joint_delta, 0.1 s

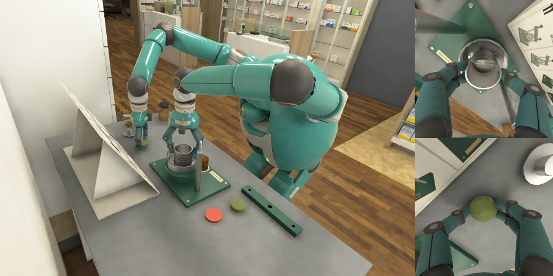R joints 131 64 -119 98 -71 59 -12, 537 -208 22, 0 1 -100, -46 -89 -1, 43, tips 0 -33 145, 12 27 146, -12 28 146. L joints 137 50 -99 103 -69 73 41, 473 43 122, 0 0 -100, 82 -57 0, 52, tips 0 35 145, 12 -35 147, -12 -34 147. Torso joints 377. Base. Camera 787 655 590, -47 -71 -52, -86 51 8

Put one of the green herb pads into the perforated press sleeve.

R537521518507522547492485t500506499i500496499m500496499 L501501501500501502500502t500502500i500498500m500498500
